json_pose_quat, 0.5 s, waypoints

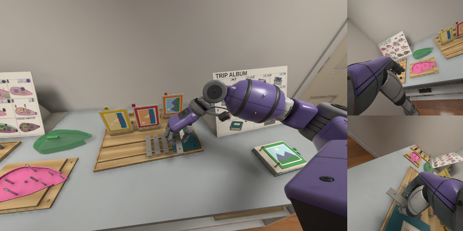R 427 -204 87, 2 4 -100, 28 96 4, 18, tips 16 31 124, 21 64 125, 4 63 125, -13 61 122. L 290 380 362, 0 0 -100, -100 0 0, 96, tips 15 12 123, 21 -106 124, 4 -106 125, -13 -107 122. Base. Head -29 39. Camera 177 -42 451, 68 -38 -63, -49 -87 0
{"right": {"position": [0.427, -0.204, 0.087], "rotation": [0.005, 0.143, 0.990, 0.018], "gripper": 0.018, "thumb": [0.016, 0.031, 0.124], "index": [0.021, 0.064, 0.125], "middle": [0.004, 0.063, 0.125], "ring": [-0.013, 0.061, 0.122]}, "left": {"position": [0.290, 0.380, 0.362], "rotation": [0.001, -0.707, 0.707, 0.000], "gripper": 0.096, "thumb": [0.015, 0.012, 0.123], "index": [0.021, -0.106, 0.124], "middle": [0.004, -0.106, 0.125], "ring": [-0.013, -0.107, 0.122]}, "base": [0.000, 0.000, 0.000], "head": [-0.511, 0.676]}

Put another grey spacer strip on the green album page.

{"right": {"position": [0.341, -0.323, 0.096], "rotation": [0.001, 0.142, 0.990, 0.018], "gripper": 0.004, "thumb": [0.015, 0.037, 0.122], "index": [0.021, 0.060, 0.124], "middle": [0.004, 0.062, 0.125], "ring": [-0.012, 0.060, 0.122]}, "left": {"rotation": [0.002, -0.707, 0.707, 0.001]}}
